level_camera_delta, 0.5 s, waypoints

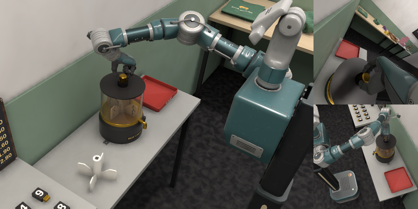R -63 760 1081, 1 100 -1, 77 0 64, 26, tips 19 27 123, 24 67 124, 6 69 125, -9 41 57, -22 40 53. Base. Camera 1054, 6 64 77, 99 -10 0

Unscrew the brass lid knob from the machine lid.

R501500501500538499501t497500500i500498501m500499501r500500509l501499507 B500500500
